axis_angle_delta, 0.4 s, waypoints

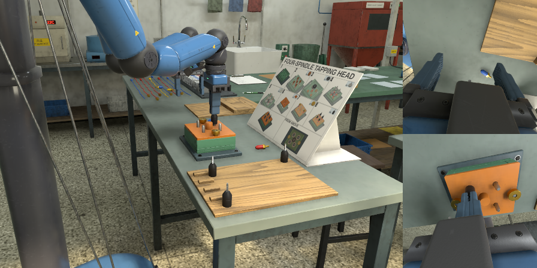R 443 128 118, -1 0 -100, 17 -98 0, 3. L 393 435 115, 0 -1 -100, 98 20 0, 94. Base. Camera 251 -948 415, 13 94 -33, 99 -14 0

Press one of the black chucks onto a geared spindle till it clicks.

right position: 0.0 0.0 0.1; rotation: -0.67 -0.74 0.02 0.6; gripper: 2.0
left position: 0.0 0.0 0.0; rotation: 0.33 0.12 -0.94 0.2
base: 0.0 0.0 0.0
